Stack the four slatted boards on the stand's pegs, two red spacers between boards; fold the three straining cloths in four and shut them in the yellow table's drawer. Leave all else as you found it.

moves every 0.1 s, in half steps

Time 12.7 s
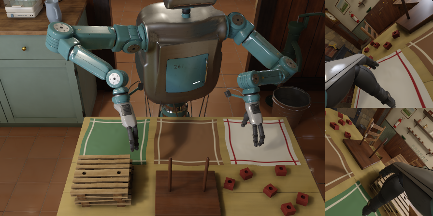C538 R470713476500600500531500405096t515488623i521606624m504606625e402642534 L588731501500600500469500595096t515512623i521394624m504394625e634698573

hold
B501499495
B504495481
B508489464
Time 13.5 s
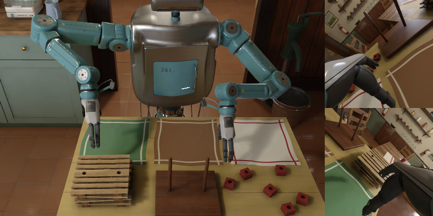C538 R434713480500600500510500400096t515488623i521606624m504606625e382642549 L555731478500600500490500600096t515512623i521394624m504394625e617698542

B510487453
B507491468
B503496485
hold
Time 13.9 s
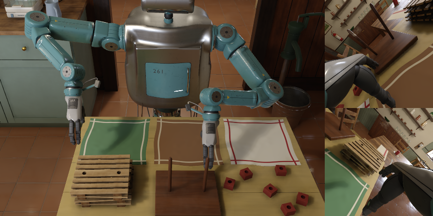C538 R421713483500600500501500400096t515488623i521606624m504606625e373642559 L541731472500600500499500600096t515512623i521394624m504394625e606698527

hold
hold
hold
hold
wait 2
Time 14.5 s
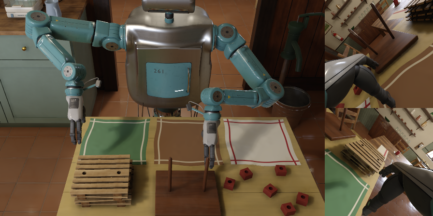C538 R422713483500600500502500400096t515488623i521606624m504606625e374642559 L541731472500600500498500600096t515512623i521394624m504394625e606698527

R502500501500502496500
R508500501503508488500
R514498502505512478500e498504504
R519496501504518469500e496508509
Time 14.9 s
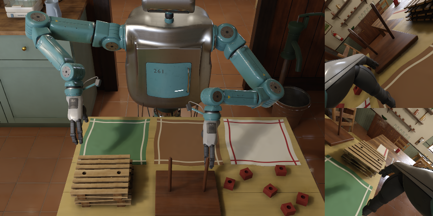C538 R424713484509600501497502400096t515488623i521606624m504606625e373642560 L541731472500600500498500600096t515512623i521394624m504394625e606698527

R525492502506526459500e492516514
R531486498509530447500e492520514
R537478494511536437500e491522516
R541468491512542429500e490530520
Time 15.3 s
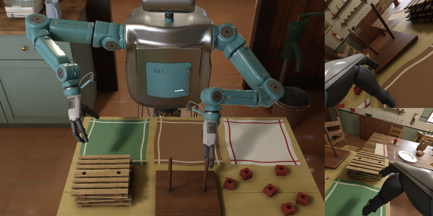C538 R433708483552586500474516405096t515488623i521606624m504606625e371646563 L541731472500600500498500600096t515512623i521394624m504394625e606698527

R541458484516546420500e491536518
R536444476520548411500e490538520
R528430468522552401500e496538516
R518418462525554393500e493542517
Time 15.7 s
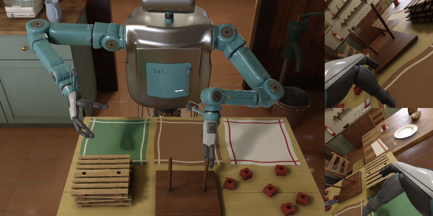C538 R442693476592534481464553423096t515488623i521606624m504606625e370654567 L541731472500600500498500600096t515512623i521394624m504394625e606698527

R502412453530554385500e495550513
R480408449533554377500e496556509
R458412444536552370500e501558509
R438420440539548363500e501556503
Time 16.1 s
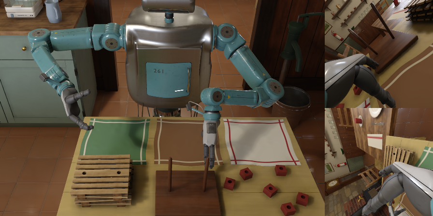C538 R435670463572459444509586449096t515488623i521606624m504606625e369665569 L541731472500600500498500600096t515512623i521394624m504394625e606698527

R421438439544544358500
R410462441546540352500
R404486443545536350500
R404512445543532353500
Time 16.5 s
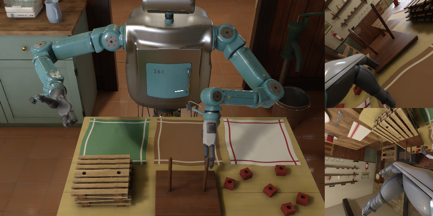C538 R415662451500444417573557462096t515488623i521606624m504606625e370677567 L541730472500600500498500600096t515512623i521394624m504394625e606698527

R408534449541530359500
R420552454541530365500
R441570458541528370500
R468582463542524372500
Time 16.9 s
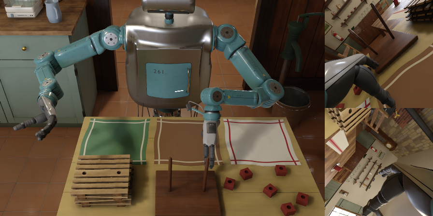C538 R395678440447512416580474446096t515488623i521606624m504606625e374687560 L541731472500600500498500600096t515512623i521394624m504394625e606698527

R495588470542522377500e523526460
R515586478543522386500e521518459
R526576485545522402500e519510458
R526564489547520418500e517500459
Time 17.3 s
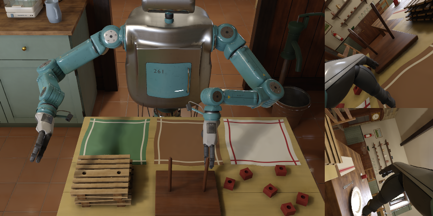C538 R399699436471573439533448421096t515488623i521606624m504606625e379692551 L541731472500600500498500600096t515512623i521394624m504394625e606698527

R519546495545516434500e512488462
R516532502542514446500e507482466
R518520508541512452500e507478468
R523510512539508458500e508478471
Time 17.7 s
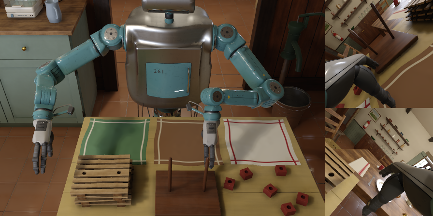C538 R404706438501595468506468405096t515488623i521606624m504606625e381688543 L541731472500600500498500600096t515512623i521394624m504394625e606698527

R526504515535504463500e506478474
R528498516531504467500e505480476
R526494515527502472500e506482481
R524490514523500475500e505484483
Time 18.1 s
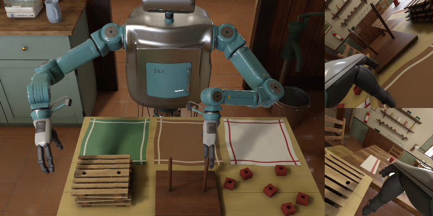C538 R411706442523597490499489401096t515488623i521606624m504606625e382684539 L541730472500600500498500600096t515512623i521394624m504394625e606698527

R521488513519500480500e503484486
R517490511515500485500e503488488
R511492509511500489500e503492493
R507494505508500492500e502494494
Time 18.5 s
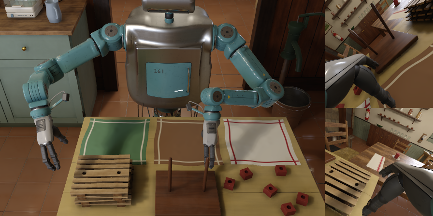C538 R415704444533594499498499400096t515488623i521606624m504606625e383681536 L541731472500600500498500600096t515512623i521394624m504394625e606698527

hold
R502500501
hold
hold
L498498499
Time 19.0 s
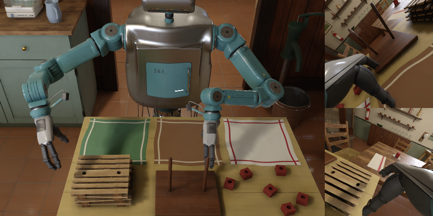C538 R415703445534594500498501400096t515488623i521606624m504606625e383681536 L541731472500600500498500600096t515512623i521394624m504394625e606698527

L486488498
L468476498
L448464494
R500502500 L432456491
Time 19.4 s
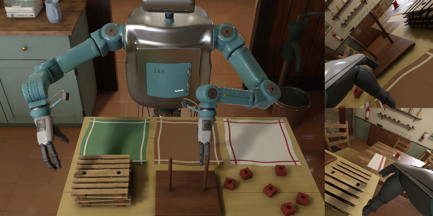C538 R415703445534594500498501400096t515488623i521606624m504606625e383681536 L537727472500600500498500600096t515512623i521394624m504394625e600697522

R501504498 L427454489
R501504498 L425460488
R501504498 L420466489498498504500
R501506498 L416470489499498508500e428482470
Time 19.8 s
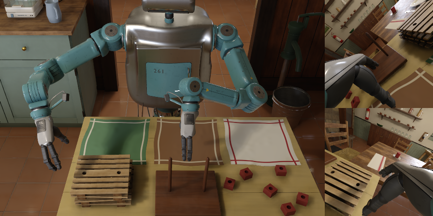C538 R415704444534594500498501400096t515488623i521606624m504606625e383681536 L520718469500600500498500600096t515512623i521394624m504394625e584695513

R501508498 L412474487500496515500e436474471
R501508498 L409476484499494519500e446458473
R502508496 L412478483497492523500e448460479
R502510496 L416480483497492523500e447478487
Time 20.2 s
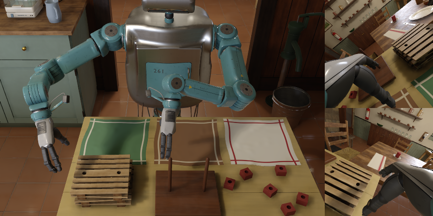C538 R416705444534594500498501400096t515488623i521606624m504606625e384682536 L498711466486599499493500600096t515512623i521394624m504394625e571687508

R503514497 L423486481499494519500
R502514494t500501500 L433490474498496514500t500499500
R503514493499500502500i500499500m500499500 L445500464i500501500m500501500
R505520493500498506500t500502501i500498501m500497500 L455510451t500498501i500502501m500503500e458474496
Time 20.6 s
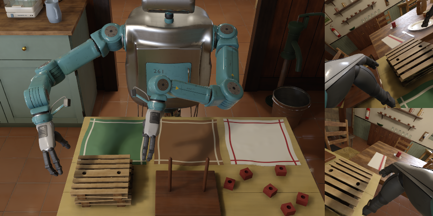C538 R416709443534594500498501400096t515489623i521605624m504606625e385683535 L483710460476597498490499599096t515511623i521395624m504394625e559685507

R506526490500498511500t500505502i500498501m500498500 L465520433t500495502i500502501m500502500e464454492
R507528488499500513500t500503501i500497501m500498500 L473524424t500497501i500503501m500502500e464448494
R506522492500500511500m500497500 L484522435499500502500m500503500e468460498
R502516494499500508500 L491516453e477474499
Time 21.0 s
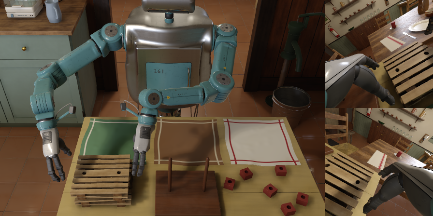C538 R417714441526597501499501400095t515492624i521600626m504603625e386684533 L476714446476597499490499599095t515508624i521400626m504397625e550675506

R502508496 L497508475e489488500
L501504492
hold
hold
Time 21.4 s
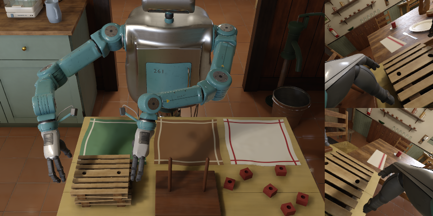C538 R417715440524597500499500400093t515493624i521599626m504601625e387685533 L476715443476597498490499600093t515507624i521401626m504399625e549674506

R500508500 L501508498
R502516501 L499516497e500496500
R504524500 L496522498e498494499
R506528500 L496524500e497502501
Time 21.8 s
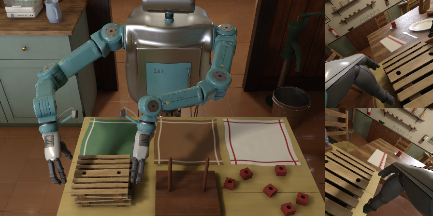C538 R417717440524597500499500400093t515492624i521599626m504601625e387686533 L476718442476597498490500599093t515508624i521401626m504399625e549673506

R506528500 L496528500e494510504
R509524499 L494526500
R509518499 L492518499
R508512501 L492510499
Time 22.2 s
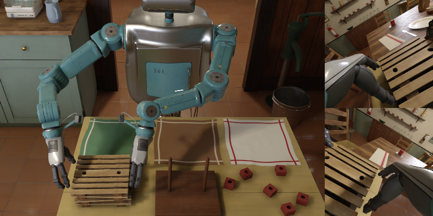C538 R419723440524597500499500400093t515492624i521599626m504601625e388688533 L474723442476597498490500599093t515508624i521401626m504399625e547675506

L494504500
L497502501
hold
hold
R501500498
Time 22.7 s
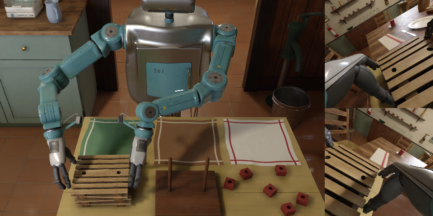C538 R420724440524597500499500400093t515492624i521599626m504601625e388688534 L474724442476597498490500600093t515508624i521401626m504399625e546676507

R503500499 L497500501
R506502500 L496500500
R506502500 L494500500
R506500500 L492500499
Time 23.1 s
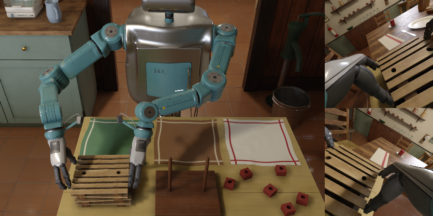C538 R421724440524597500499500400093t514492624i521599626m504601625e388688533 L473724442476597498490500599093t514508624i520401626m504399625e545676507

R506500500 Li501497498
Rt502500500 Lt502500500i501496498
Rt503500500i501503498 L495500502t503500500i502496498
R506500500i502504498 L493500501t504500500i502495497
Rt504500500i502504497 Li502494497
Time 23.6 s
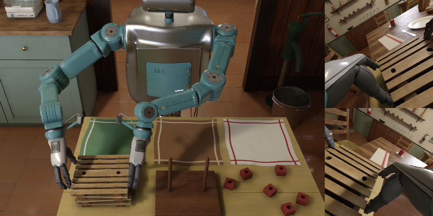C538 R421724440524597500499500400093t513492624i520599626m504601625e388688533 L473724442476597498490500599094t513508624i520400626m504399625e544676507

R506500500500500500500i502505497 Lt505499501i502495497
Rt505499500
Ri503503498 Lt506500501i502498499
Rt506499501i503501500 Li502500500
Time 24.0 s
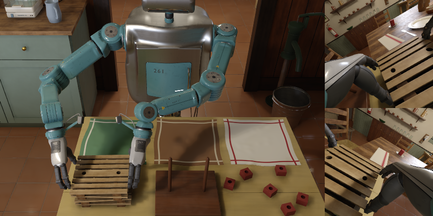C538 R421724440524597500499500400094t513493624i520602624m504601625e388688533 L473724442476597498490499599095t513507624i520397623m504399625e544676507

Ri502499501
Rt506499500i502498501 Lt507500500i503500501
Rt506499500i502499501
Rt507499500i502500501 L492498503i502501502
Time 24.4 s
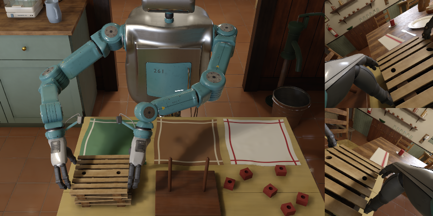C538 R421724440524597500499500400094t514493624i521602624m504601625e388688533 L473724442476597498490499599095t514508624i521397624m504399625e544676507

R506494500 L492492503
R506486500t507499500 L493486501t507500501i502502501
R507474499t507499500 L493474501
R507462499t507499500 L492462503t508500501
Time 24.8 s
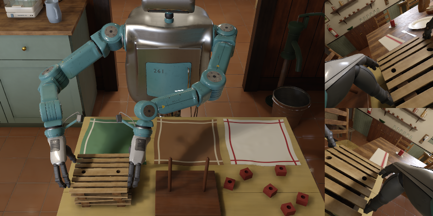C538 R421722440524597500499500400094t514492624i521602625m504601625e388687533 L473722442476597498490500599095t514508624i521398625m504399625e544674507

R508454501 L492452503i502501500
R506448500t508499500 L492446503
R506450500 L494448504
R506456500i503500501 L495456502i501501501
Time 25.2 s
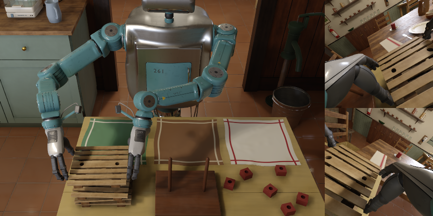C538 R421711440523597500499500400094t514492624i521601625m504601625e388684531 L473711442476597498490500599095t515508624i522398625m504399625e545669506

R508470501 L493470501t508499501
R507480499 L492478503i501502501
R507490499i502500500 L492488503
Lt505499501i501499500
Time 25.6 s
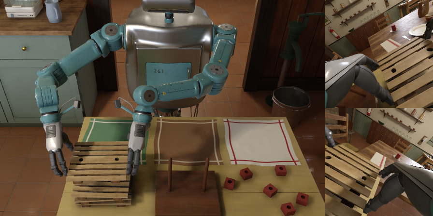C538 R421707440524597500499500400094t515492624i522601626m504601625e388682530 L473707442476597498490500599095t515508624i521399626m504399625e545667506

Ri501500500 Lt502495501i500501500m500502500
Lt501491502i500504501m500503500
R506496500t507500500 L494496504t502490502i500505501m500503500
R506486500 L495486502
